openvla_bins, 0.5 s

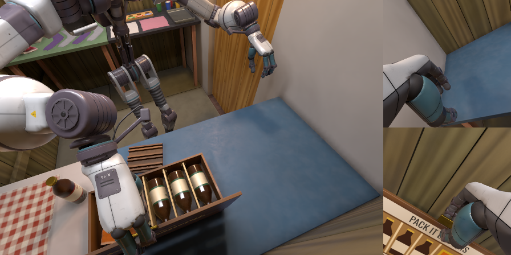R -97 205 360, 15 77 61, 33 55 -77, 17, tips 22 40 152, 30 78 154, 6 78 154. L 323 -270 841, 17 71 68, -56 -50 66, 46, tips 21 -25 153, 30 -91 155, 6 -91 154. Base. Camera 717, -6 -61 -79

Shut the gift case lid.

102 79 183 98 137 123 45 128 121 130 128 133 130 128 131 129 128 128 128 128 128 128 98 128 128 128 128 128 128 128 128 128 128 128 128
